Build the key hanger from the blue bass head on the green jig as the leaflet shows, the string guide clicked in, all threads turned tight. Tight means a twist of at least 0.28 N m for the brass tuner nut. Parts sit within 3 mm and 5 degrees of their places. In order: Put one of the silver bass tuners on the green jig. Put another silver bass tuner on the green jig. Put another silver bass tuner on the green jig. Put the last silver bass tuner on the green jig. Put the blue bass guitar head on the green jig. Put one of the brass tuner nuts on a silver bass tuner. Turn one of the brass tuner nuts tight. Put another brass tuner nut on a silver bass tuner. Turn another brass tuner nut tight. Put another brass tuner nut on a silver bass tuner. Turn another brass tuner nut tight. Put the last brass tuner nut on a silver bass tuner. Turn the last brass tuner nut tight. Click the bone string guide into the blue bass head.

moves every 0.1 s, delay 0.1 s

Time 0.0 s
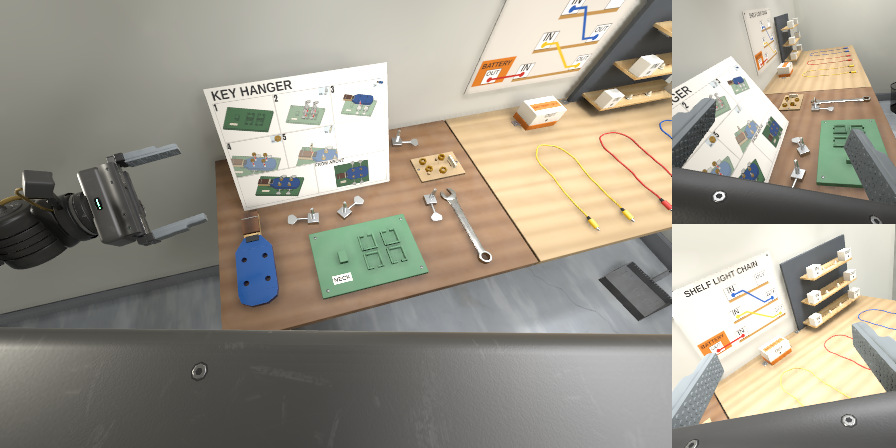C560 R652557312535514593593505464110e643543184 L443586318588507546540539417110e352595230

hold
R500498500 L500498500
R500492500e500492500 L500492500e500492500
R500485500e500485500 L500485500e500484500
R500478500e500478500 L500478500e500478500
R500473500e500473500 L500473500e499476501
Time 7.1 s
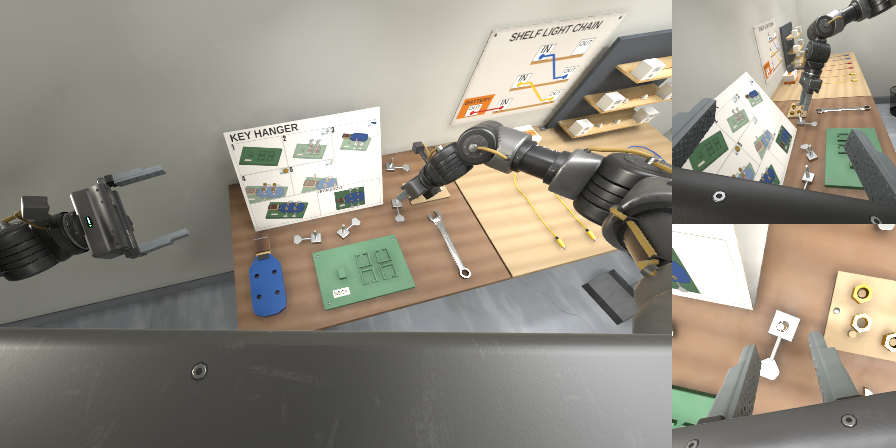C560 R553668372477593528577500564042e613586313 L430599318588507546540539417110e354595222

R494516508501488500500
R494526506500492500500
R494530505
R496527504
R498517502
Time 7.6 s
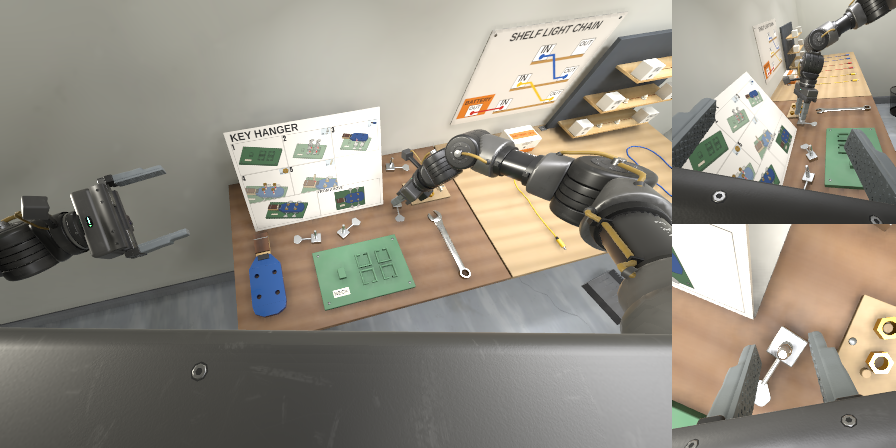C560 R549679375472593524566501575042e606589315 L430599318588507546540539417110e354595222

hold
hold
R500499499500500500460
R500500500500500500460
R500500500500500500460
R500500500
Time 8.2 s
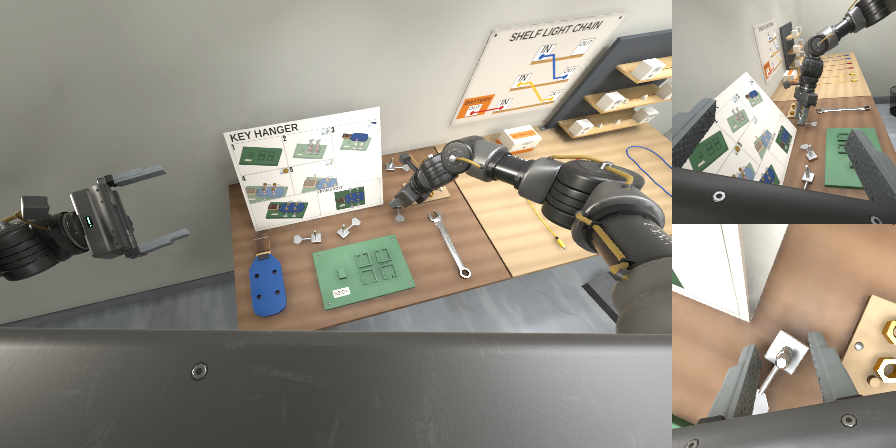C560 R549682376472593524566500575042e603591315 L430599318588507546540539417110e354595222

hold
hold
hold
R500500500500500500468
hold
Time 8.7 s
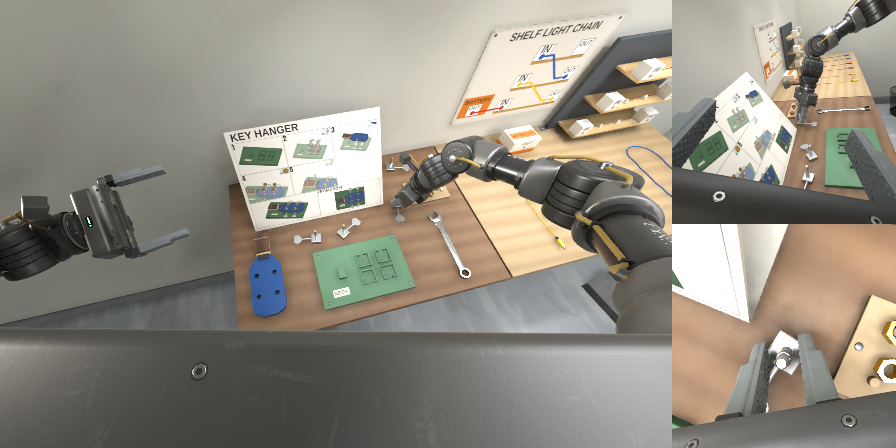C560 R549682376472593524566500575018e603591315 L430599318588507546540539417110e354595222

hold
hold
hold
R500484500500499500500
R500467499500498500500
R499455497500498500500
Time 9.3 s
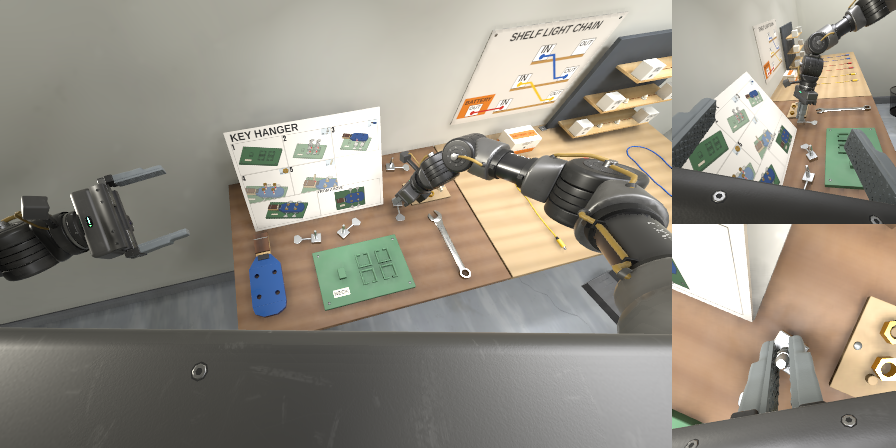C560 R549678376472593524565500576010e604591315 L430599318588507546540539417110e354595222

R495456490500497500500
R489465476500497500500
R483478461500496500500e515491495
R478491451
R477497447499497500500
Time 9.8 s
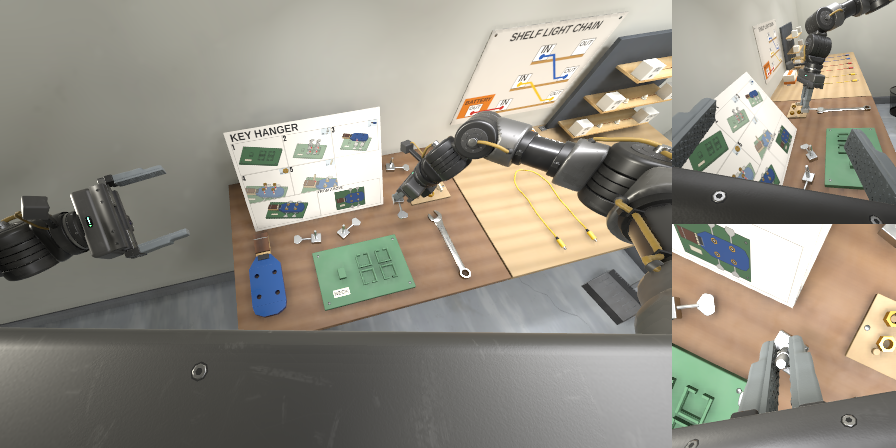C560 R544661364471593523561499579010e612582315 L430599318588507546540539417110e354595222

R476500446499496500500
R477500447499496500500
R476500447500497501500
R477500447500497500500
R477500447500497500500
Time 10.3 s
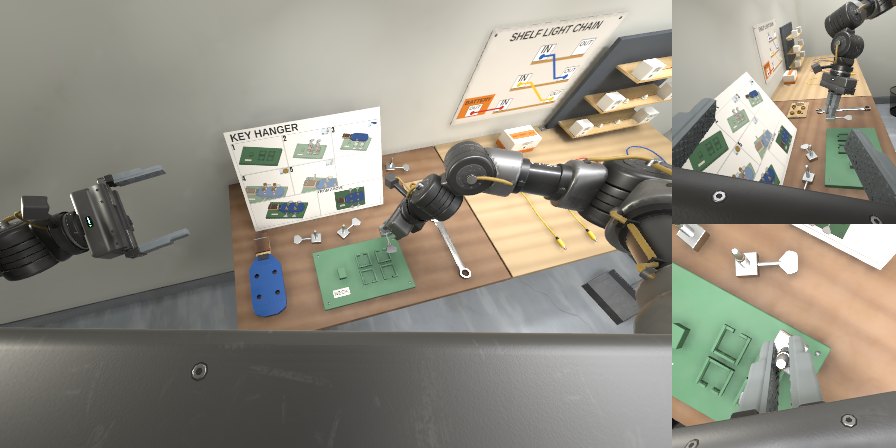C560 R532661336469593521557500582010e614586312 L430599318588507546540539417110e354595222

R477502448499497500500
R480509455499497500500
R484517464499496500500
R490525478
R497528492500498500500
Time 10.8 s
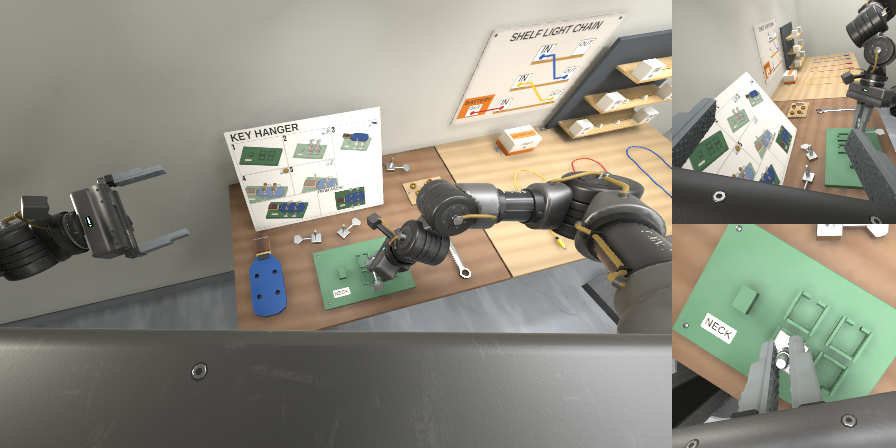C560 R522666314468593519552500586010e606595312 L430599318588507546540539417110e354595222

R501519499
hold
R500500501
L499500500
hold
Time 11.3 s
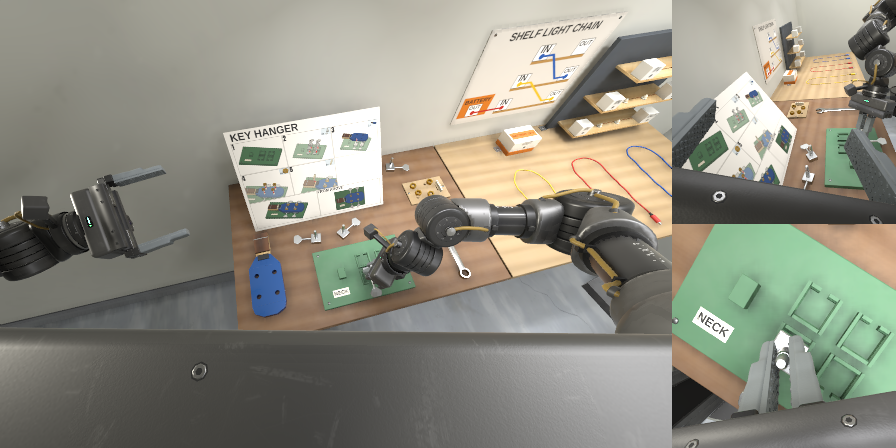C560 R522672313468593519551500586010e606601308 L430599318588507546540539417110e353595222

R501504500
R501513500
R502518499
R501516499e503507492
R500510500
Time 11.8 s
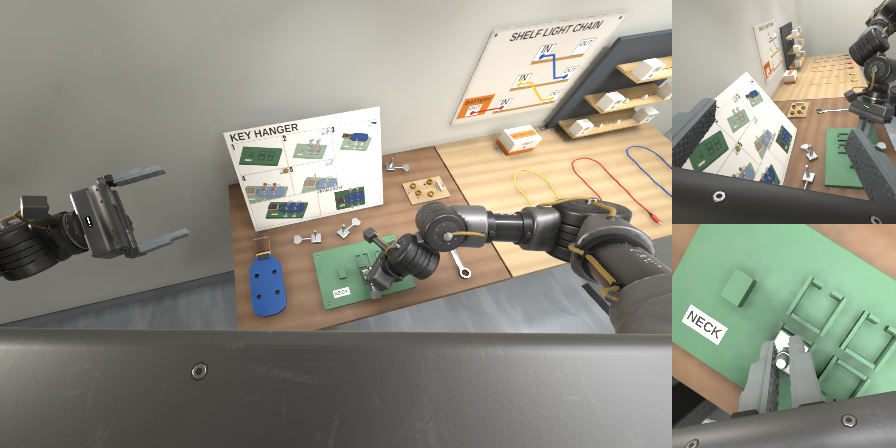C560 R522678313468593518551500586010e606603306 L430599318588507546540539417110e354595222

R500504500
hold
hold
R500502500500500500522
hold
hold
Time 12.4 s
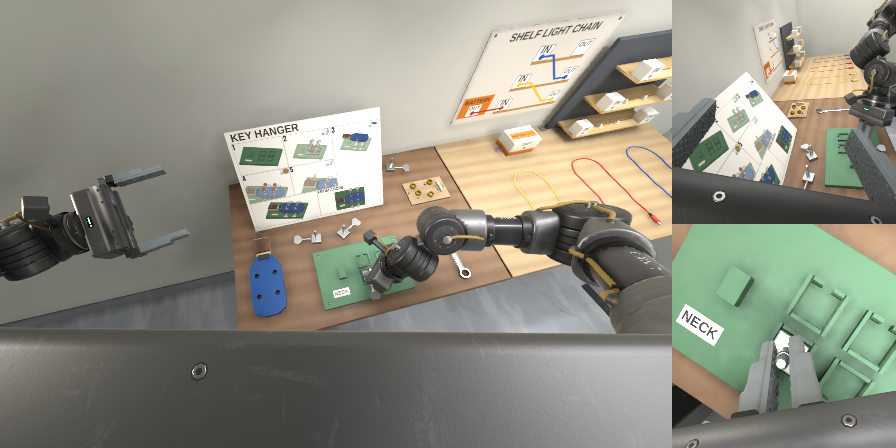C560 R522679313468593519551500586010e607604304 L430599318588507546540539417110e354595222

hold
hold
hold
hold
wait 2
R500485500500499500500
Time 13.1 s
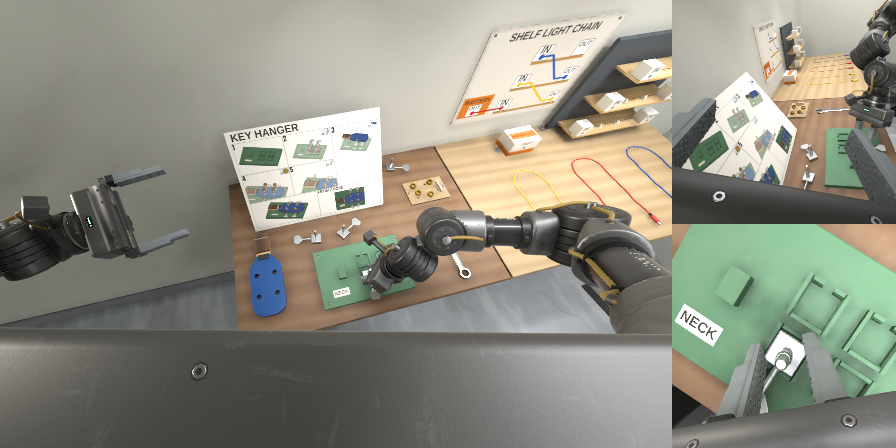C560 R522680313468593519551500586032e607605304 L430599318588507546540539417110e354595222

R499471500500497500510
R493462506500495500500
R486465512500493500500
R474475522500492499500
R465489529499492499500
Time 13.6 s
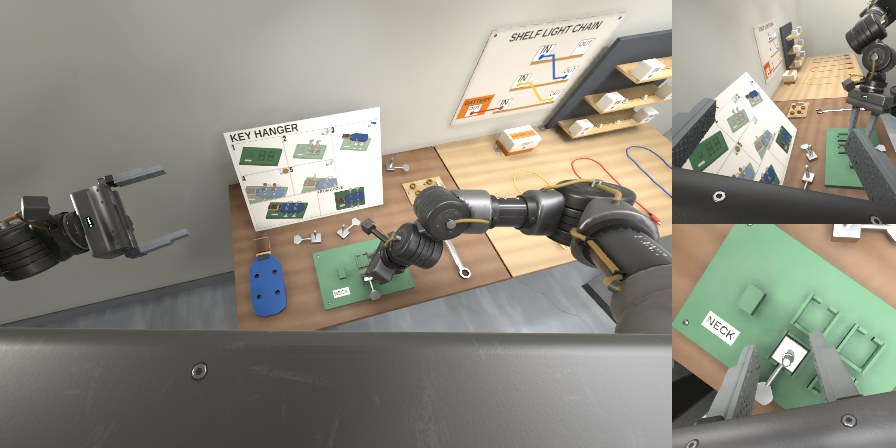C560 R519667315467593517545500589042e604596312 L430599318588507546540539417110e354595222

R461498533499492500500
R461500534500492500500
R461501534500491500500
R462501534501492500500
R464502532501493500500
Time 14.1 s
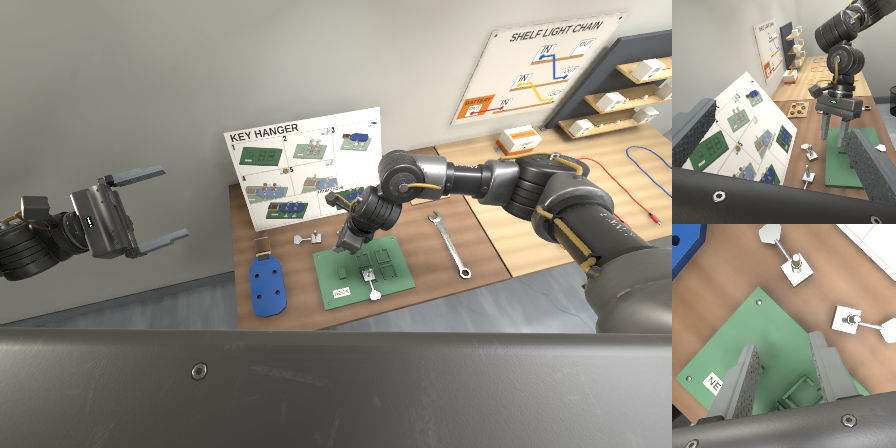C560 R500664331465593511531501595042e585592321 L430599318588507546540539417110e354595222

R468501528500494500500
R480500517500496500500
R493500506
hold
hold
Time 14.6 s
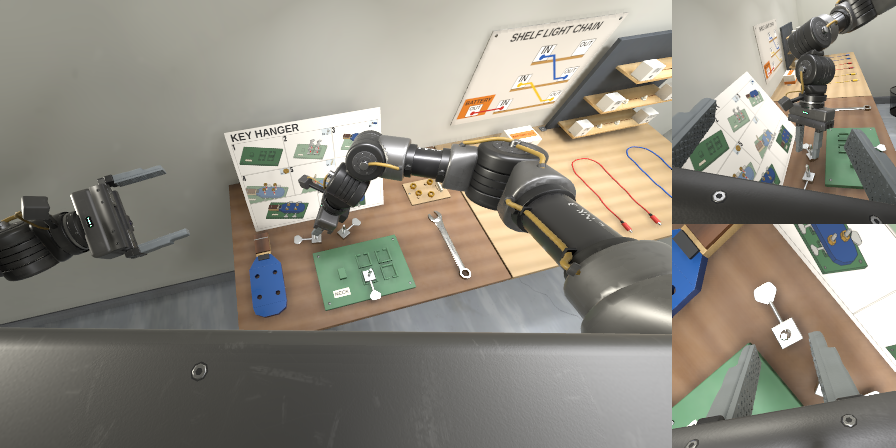C560 R487665342465593508523501597042e571589325 L430599318588507546540539417110e354595222

hold
R498511500
R495522501500499500500
R494528500500498500500
R494527501
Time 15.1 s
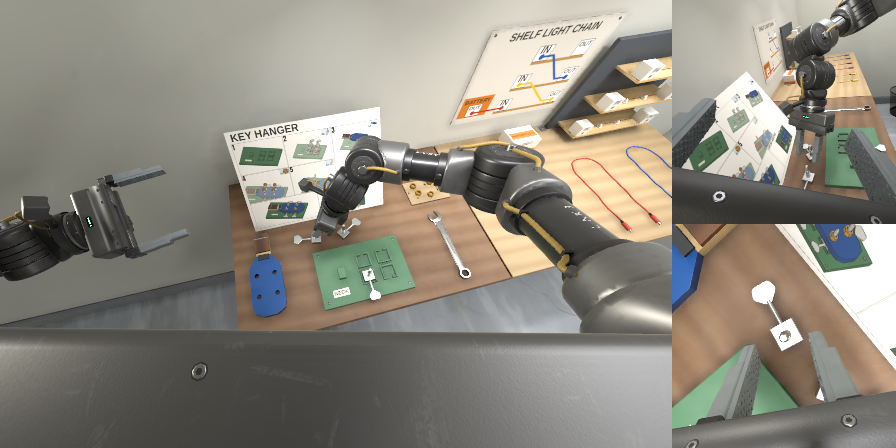C560 R487669342465593508522500597042e569591324 L430599318588507546540539417110e354595222

R495527501501499500500
R496525500
R498516500
hold
R500500500500500500500
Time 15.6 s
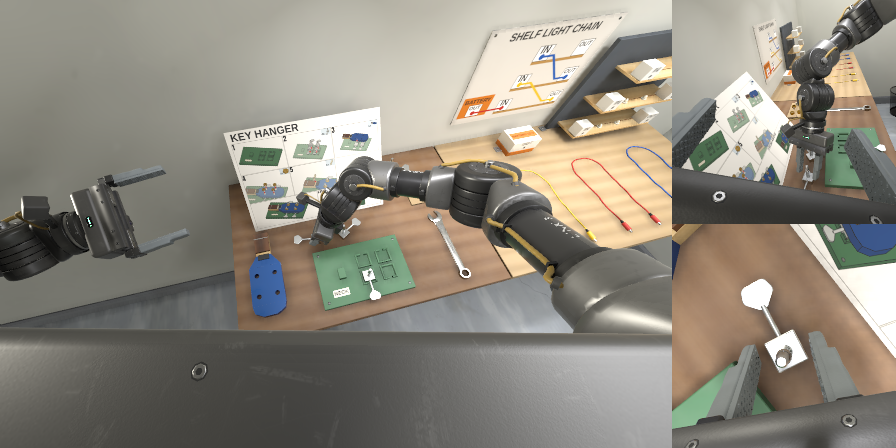C560 R484682343465593507521500598042e565598321 L430599318588507546540539417110e354595222

R500499500500500500460
R500499500500500500460
R500499500500500500460
R500500500500500500470
hold
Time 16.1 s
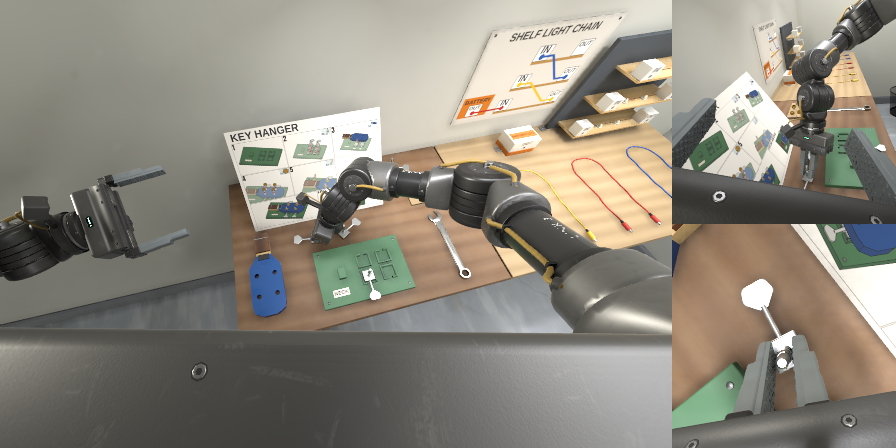C560 R484682343465593507520500598011e564597321 L430599318588507546540539417110e354595222

hold
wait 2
R500485500500503500500
R500469501500506500500
R502457501500508500500
R505457499500510500500
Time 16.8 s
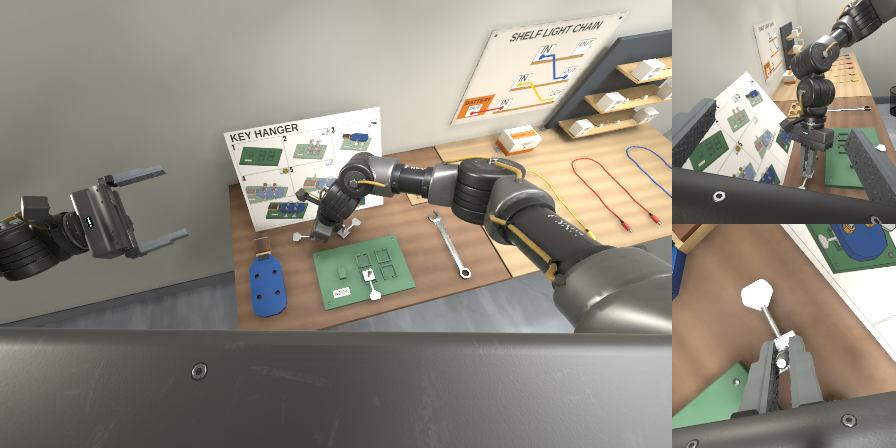C560 R484676343465593509524500597010e566595322 L430599318588507546540539417110e354595222

R512464498500514500500
R519477496500517500500
R524489494499518500500
R526496492499519500500
R528500492500519500500
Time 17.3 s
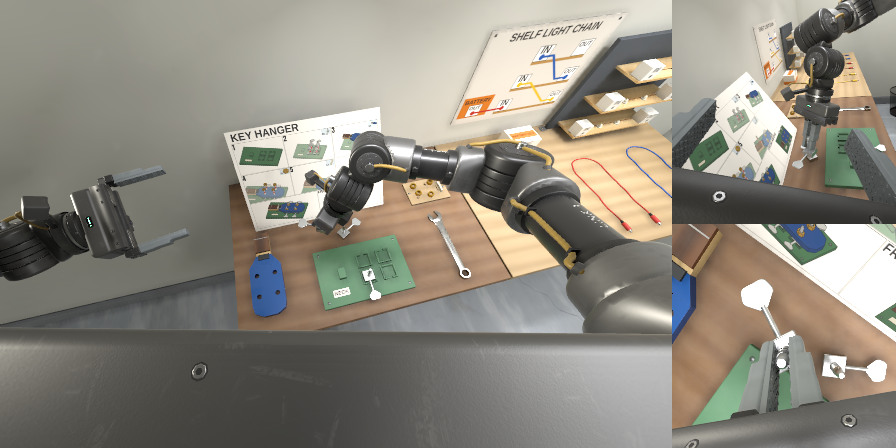C560 R491661341468593518548500588010e574590324 L430599318588507546540539417110e354595222

R528501492500519500500
R528500492500519500500e516496499
R528500492500519500500e514488503
R529500493500519499500e512485505
R528500492500519500500e509485504
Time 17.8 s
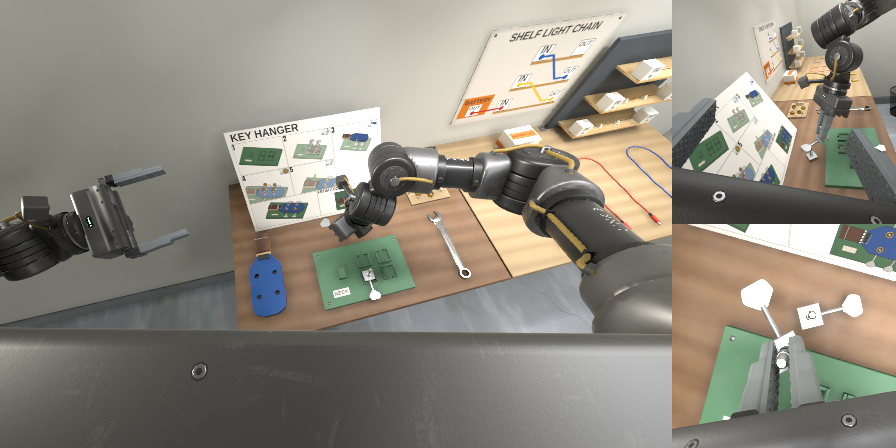C560 R505661337476593528575500566010e583590323 L430599318588507546540539417110e354595222

R528499492500519500500e508484505
R529500491499519500500e506483505
R529500492499519499500e503483506
R529500492500519499500e501482507
R528500492500519500500e499482506
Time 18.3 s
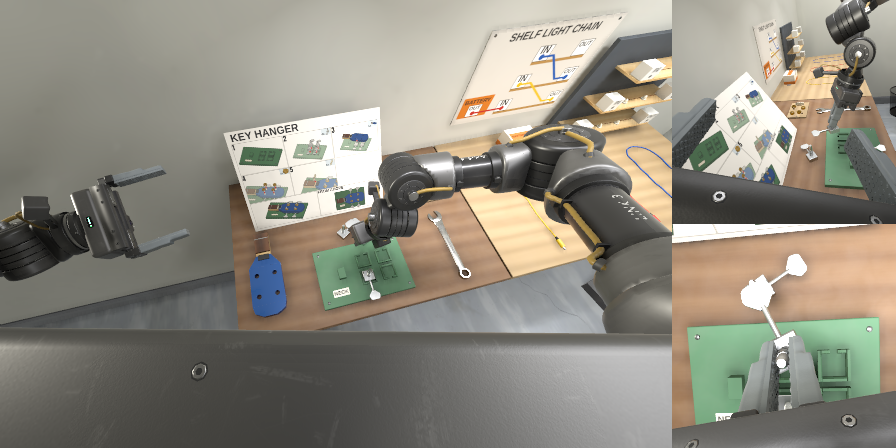C560 R519661334485593533591500540010e587582325 L430599318588507546540539417110e354595222

R527501492500519500500e498483506
R524509493500518500500e496489504
R520518494500516499500e493497503
R512526496499512499500e490501503
R504527499499507500500e491506500
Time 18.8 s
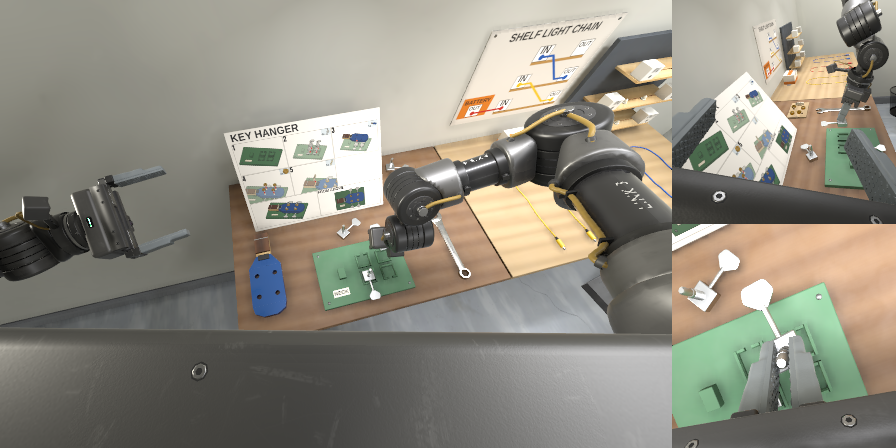C560 R533665330498593536600500506010e586576328 L430599318588507546540539417110e354595222

R501517500500504500500e495507499
R500506499e499505499
R500500499
hold
hold
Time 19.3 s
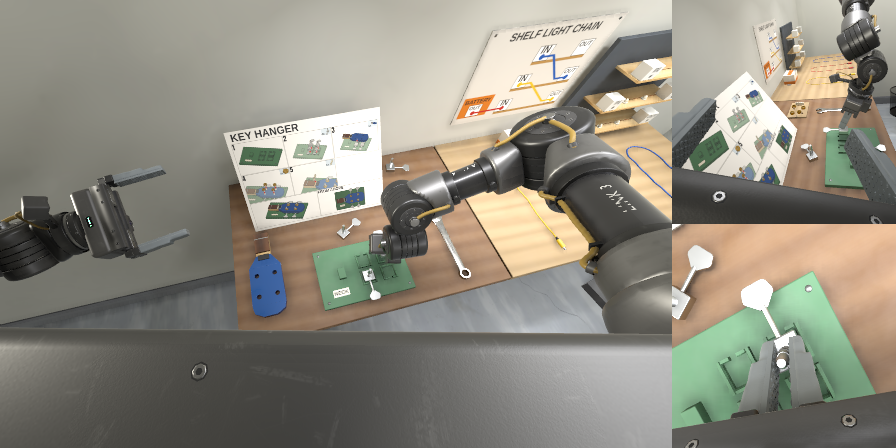C560 R534672329501593536600500498010e583578327 L430599318588507546540539417110e354595222

R500509500500499500500
R500517500
R501519500
R500513500
R500507500
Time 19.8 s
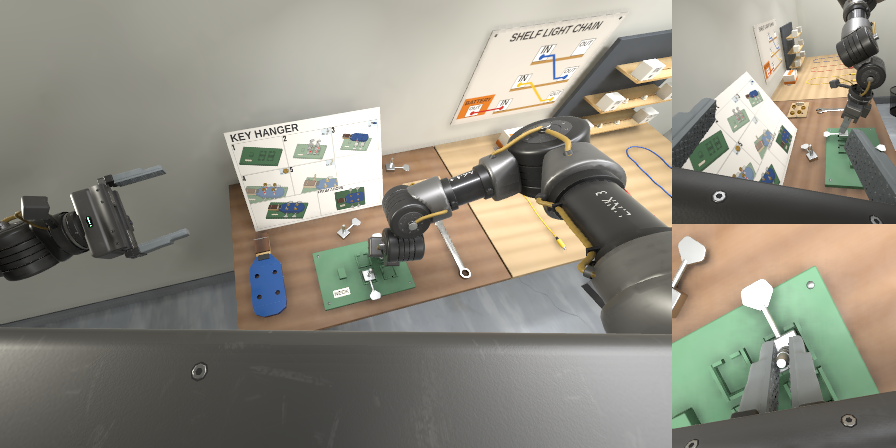C560 R534677329501593536600500499010e584582326 L430599318588507546540539417110e354595222

hold
hold
hold
hold
R500501500500500500522
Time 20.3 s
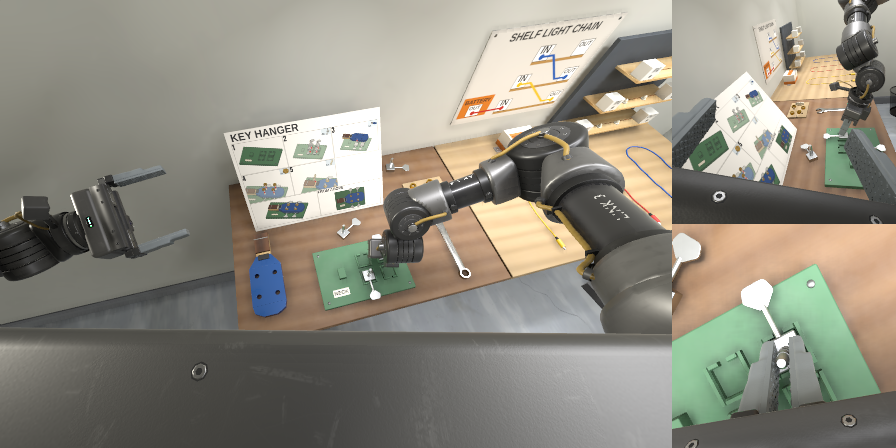C560 R534679329500593536600500499010e585583325 L430599318588507546540539417110e354595222

hold
hold
hold
hold
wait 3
R500487500
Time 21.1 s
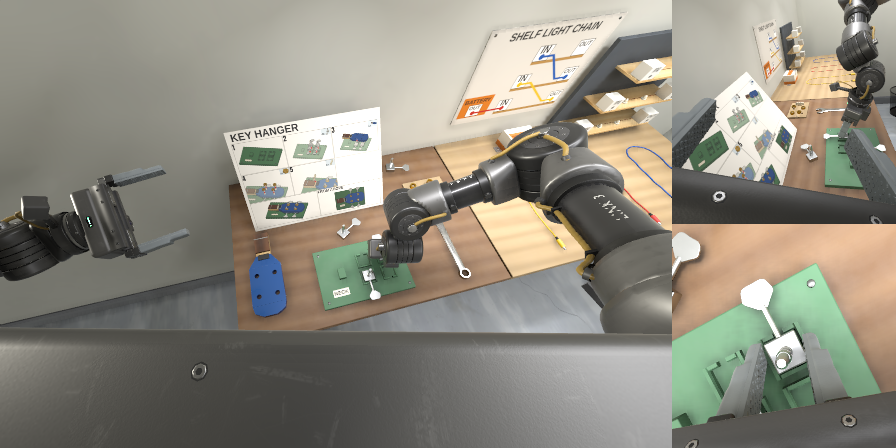C560 R534679329500593536600500499032e585583325 L430599318588507546540539417110e354595222

R499473500500500500510e495480508
R493465503e489472512
R485466508e478465514
R473476515e467467514
R463489522499500500500e464479509
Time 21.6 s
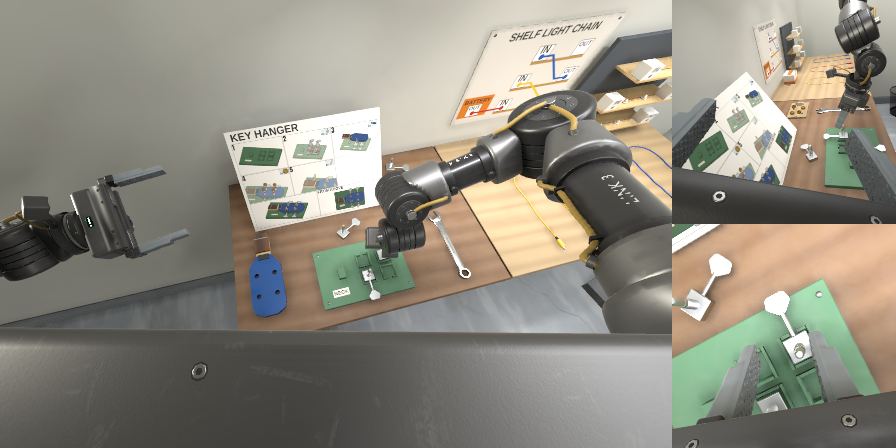C560 R530665332500593536600500499042e580573329 L430599318588507546540539417110e353595222

R457499524
R456501524499499500500
R460502522
R466502519
R480501511
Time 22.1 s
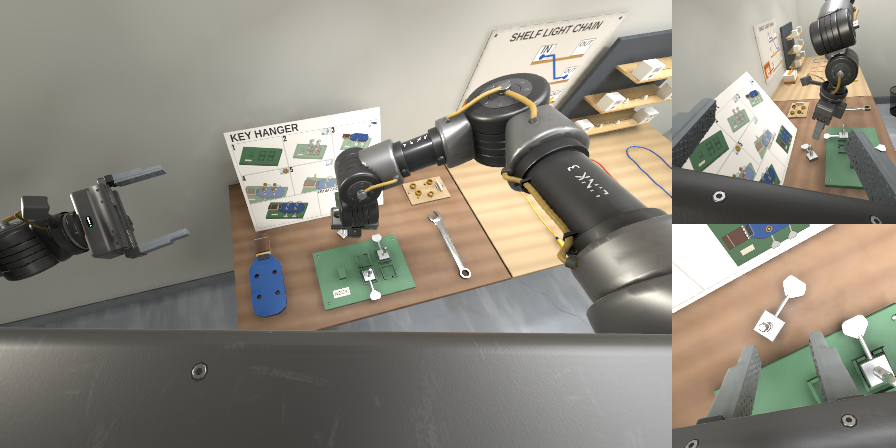C560 R509665343500594535600500500042e562568331 L430599318588507546540539417110e354595222

hold
hold
hold
hold
R500510502
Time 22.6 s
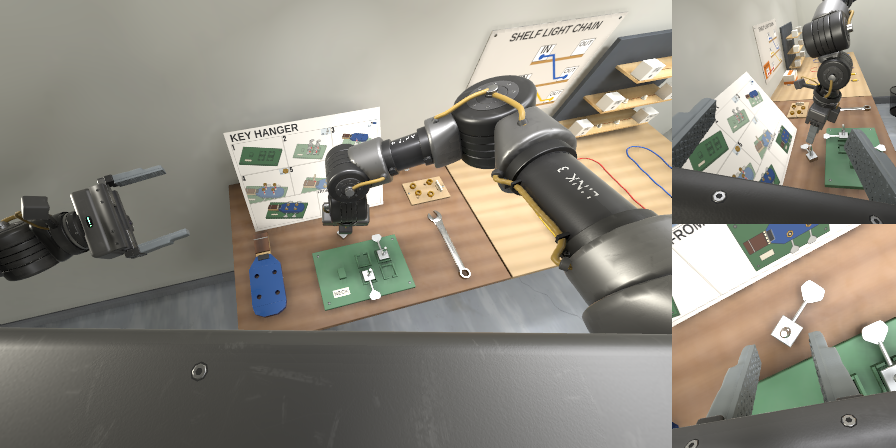C560 R506665345500594535600500500042e557569331 L430599318588507546540539417110e353595222

R499521505
R500528506
R501528506
R501527505
R500524505
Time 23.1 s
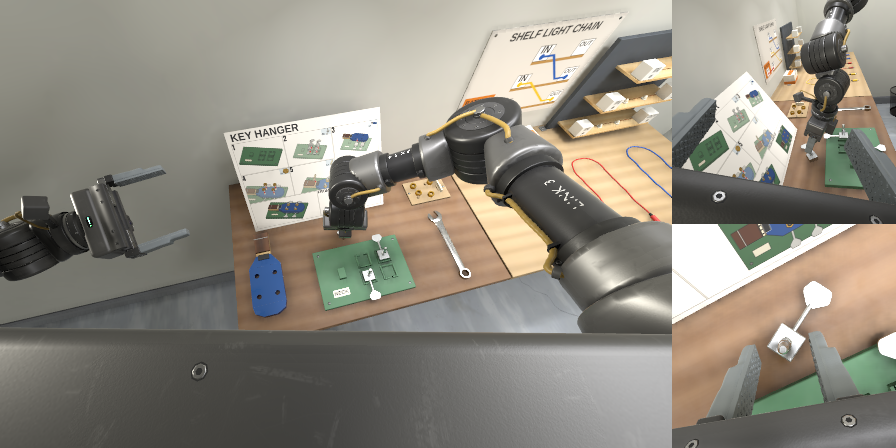C560 R506676348500594535600500500042e557576329 L430599318588507546540539417110e354595222

R499516503
hold
hold
R501499500500500500460
R501499500500500500460
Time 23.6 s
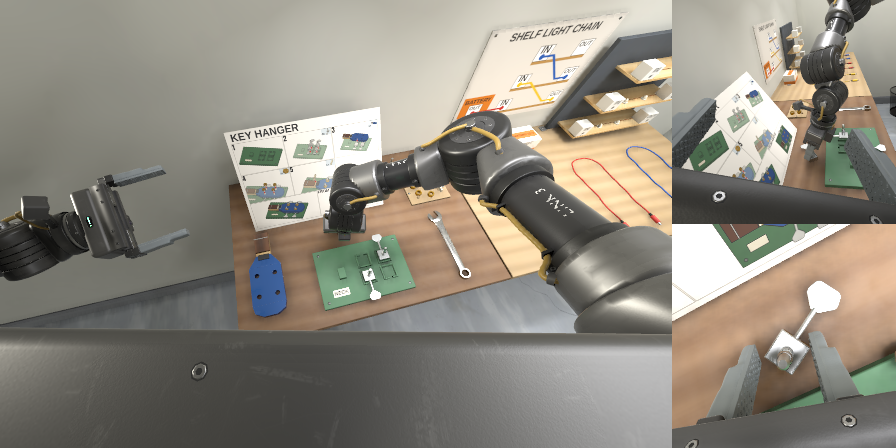C560 R506682349500594535600500500042e556581328 L430599318588507546540539417110e354595222

R500500500500500500460
R500500500500500500460
hold
hold
hold
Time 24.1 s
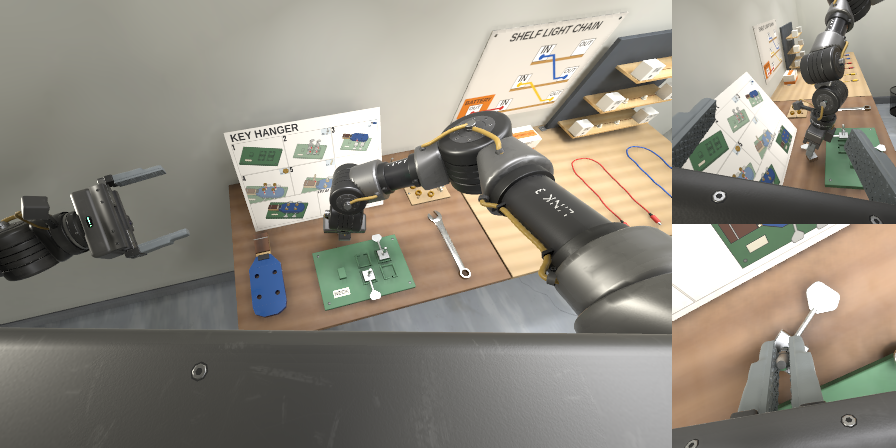C560 R506682349500594535600500500010e556581328 L430599318588507546540539417110e354595222

hold
R500484499500497500500
R500467499500494500500e507472509
R500455499500490500500
R502455496500488500500
R505466491500485500500
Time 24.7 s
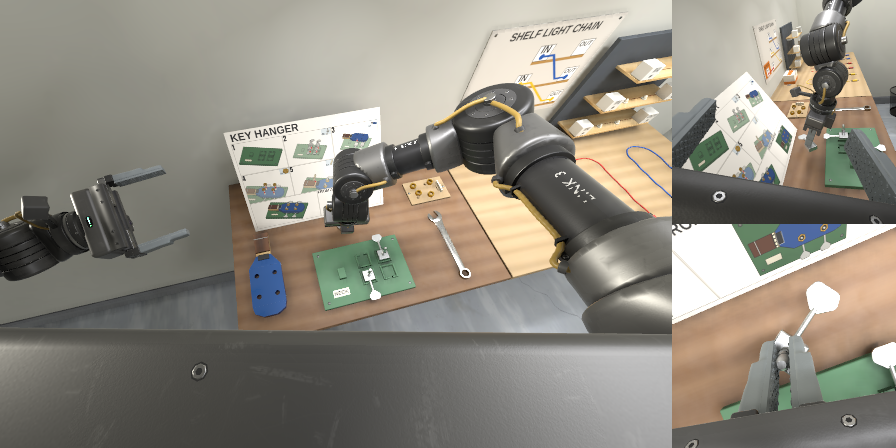C560 R506668348496594535599500511010e559571331 L430599318588507546540539417110e354595222

R508480486499482500500
R510492483499480500500
R511497481500480500500
R512499480500480500500
R512500480500480500500
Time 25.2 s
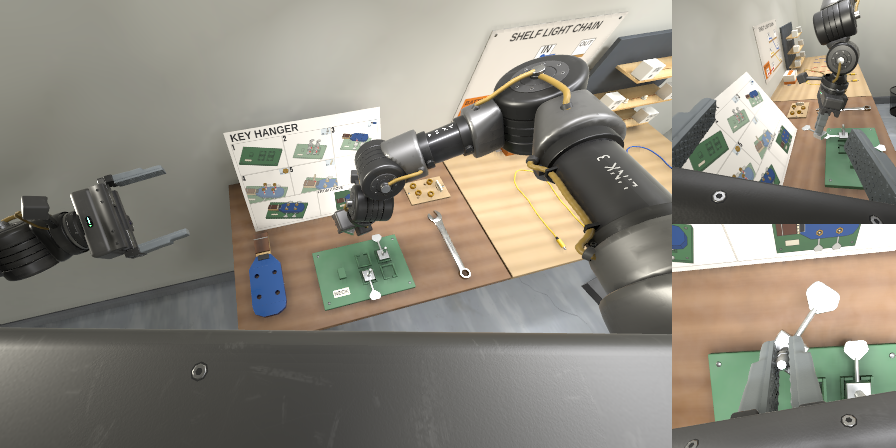C560 R510661340485594532591500542010e570563332 L430599318588507546540539417110e354595222

R511500480500480500500
R511500480500480500500
R512500480500480500500e524498496
R512502481499481500500e522500495
R510508483500481500500e522507494
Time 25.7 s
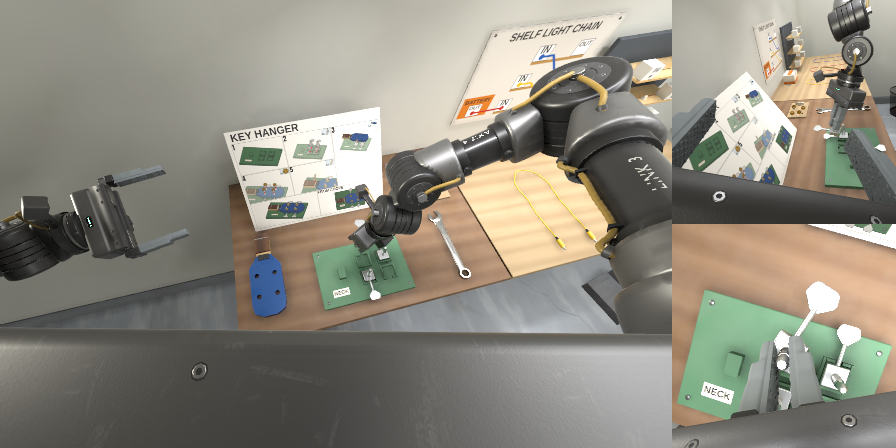C560 R516661330475594525570499572010e583563331 L430599318588507546540539417110e354595222

R508517485500483501500e520514493
R505525491500487501500
R502528497500492500500
R500519499500496500500
hold
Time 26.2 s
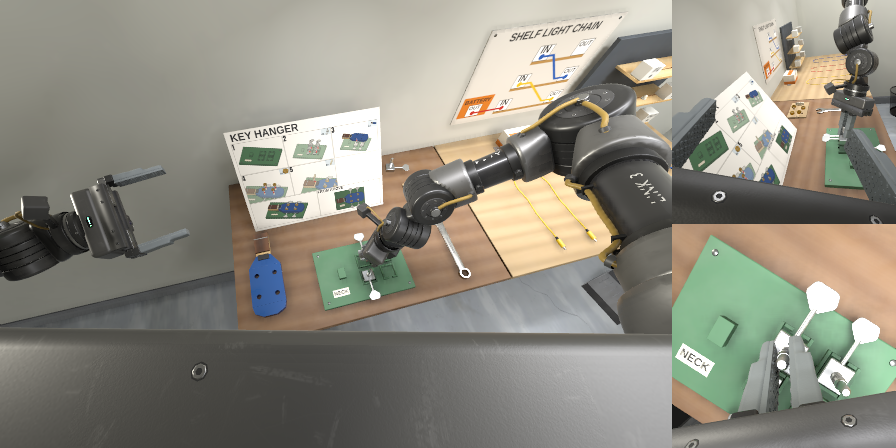C560 R519670325470594518552500585010e590570328 L430599318588507546540539417110e353595222

R500500500500500500500
hold
hold
R501509500
R501517500e503518494
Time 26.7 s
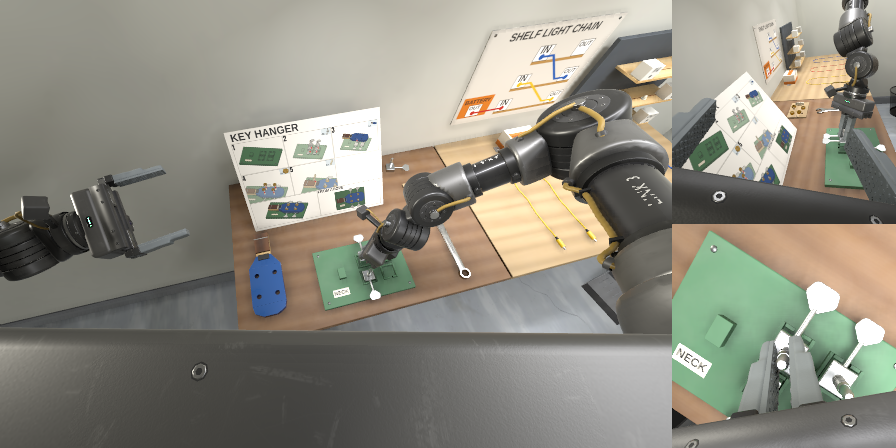C560 R519672325470594518551500586010e591571327 L430599318588507546540539417110e354595222

R501518499e505522492
R500513500e505518493
R500507499e503510496
Re501504498
hold
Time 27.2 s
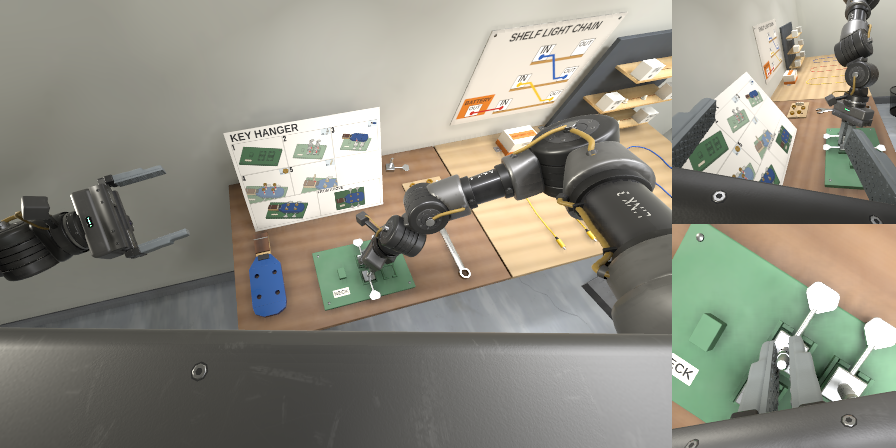C560 R519679325470594518551500586010e592579325 L430599318588507546540539417110e354595222

hold
hold
R500502500500500500522
hold
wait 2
R500500500
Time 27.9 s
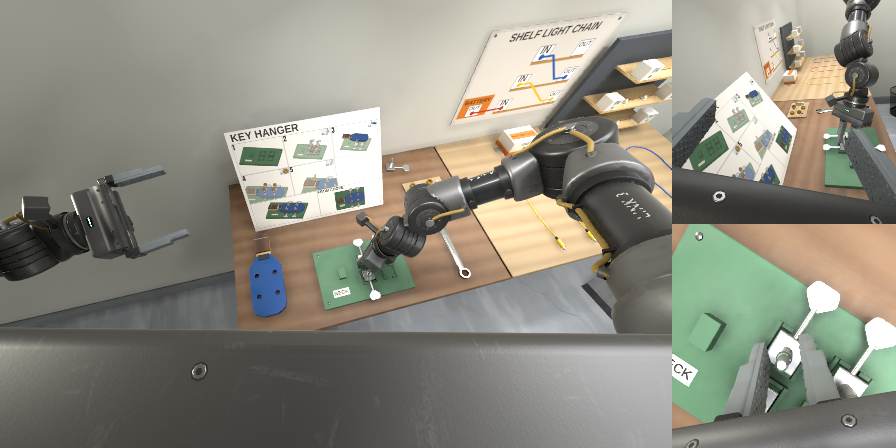C560 R519680325470594518551500586032e593580324 L430599318588507546540539417110e354595222

hold
hold
hold
hold
R500487500
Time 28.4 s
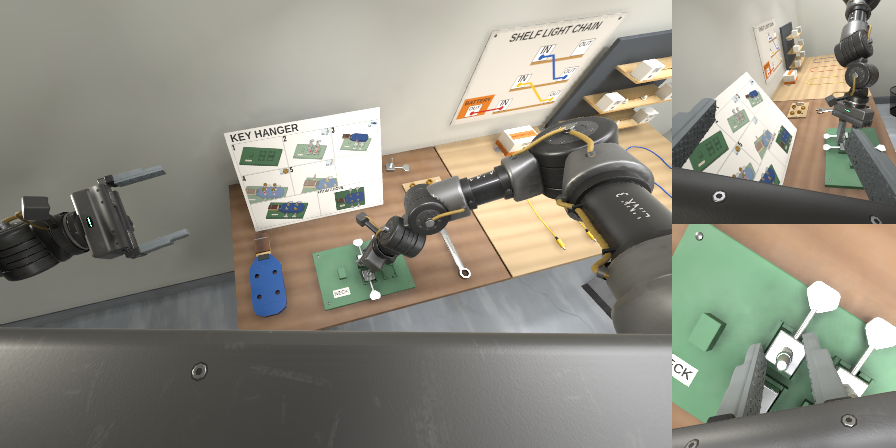C560 R519680325470594518551500586032e593580324 L430599318588507546540539417110e354595222

R500474500
R500465500
R500464500
R500465500
R500470500
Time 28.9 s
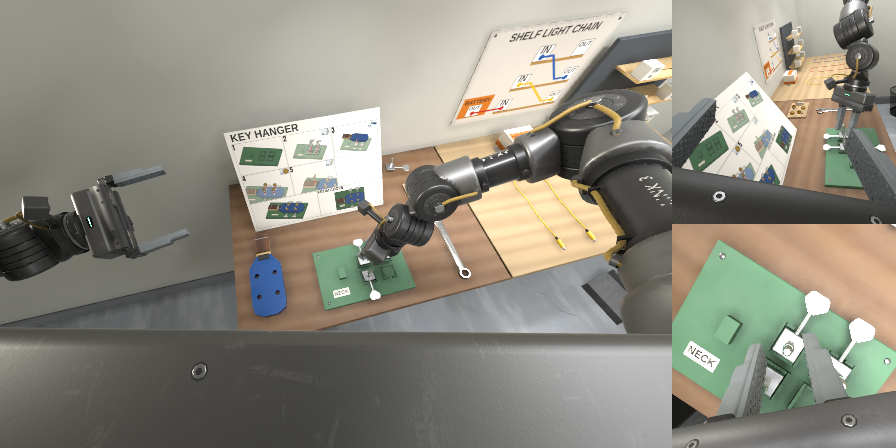C560 R519665325470594518551500586032e594571327 L430599318588507546540539417110e354595222

R500481500
hold
hold
hold
B500500503
B498500513
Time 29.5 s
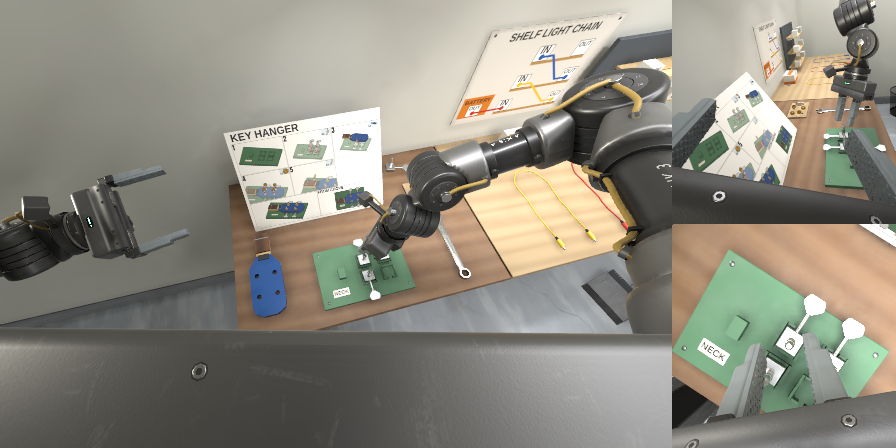C560 R519659325470594518551500586032e594564328 L430599318588507546540539417110e354595222

B496500528
R499499499 B495500543
R498499499 L498500497 B493500555
L498500498 B492500564
B491499570
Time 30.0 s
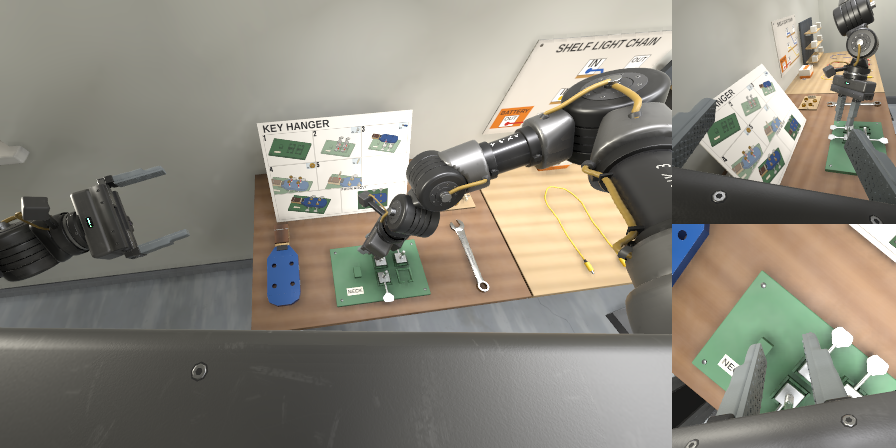C560 R519659325470594518551500586032e596564326 L430599317588507546540539417110e354595225

R500499500500499500500 B490499574
B490499574
L500499499 B491499570
B492499565
B493500556
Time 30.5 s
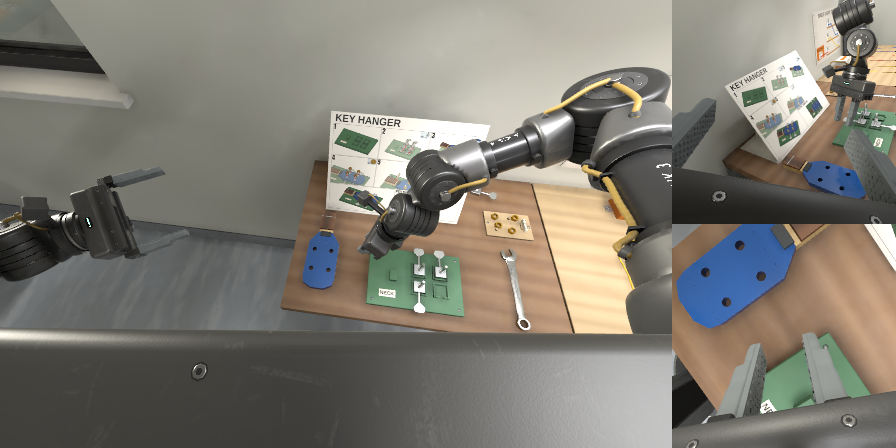C560 R519658325470594518550500586032e596564326 L430599318588507546540539417110e354595226

B494500544
R502501500 L502500501 B496500531
B498500516
R502500500500501500500 L502500502
hold
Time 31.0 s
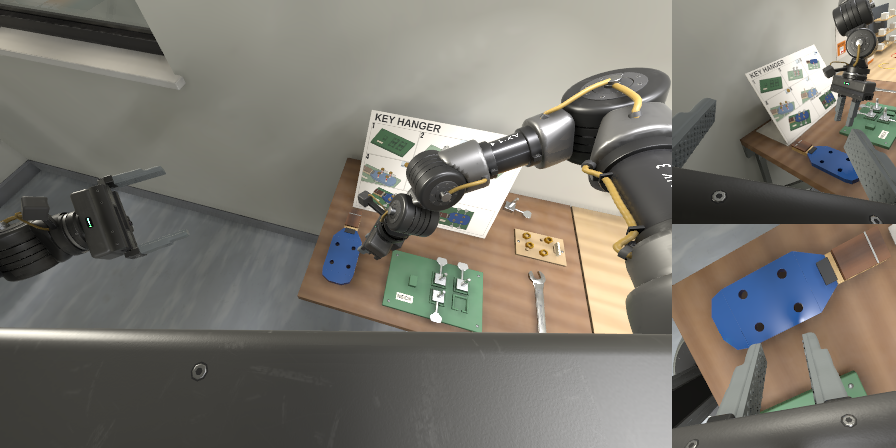C560 R519658325470594518550500586032e594564328 L430599318588507546540539417110e354595222

hold
hold
hold
R521501503500505500494
R543502506500510500500
